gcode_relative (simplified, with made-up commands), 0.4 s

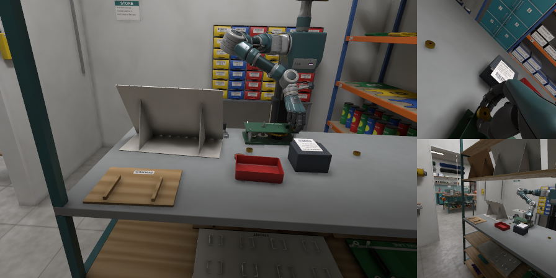R 528 -158 82, 0 0 -100, 100 7 1, 19, tips 16 30 124, 24 64 124, 6 64 125, -10 40 64, -21 40 58. Base. Camera 1533 -608 455, -92 6 -39, 5 100 2

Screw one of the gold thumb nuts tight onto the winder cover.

G91 G1 X1.1 Y0.1 Z-0.6 A0.4 B0.5 C-48.0 S3.1
M100 (thumb) -2.3 -12.4 7.4
M100 (index) 0.7 5.8 2.4
M100 (middle) 0.4 5.1 3.3
M100 (ring) 0.1 -0.1 -3.5
M100 (little) 0.3 0.1 -2.9
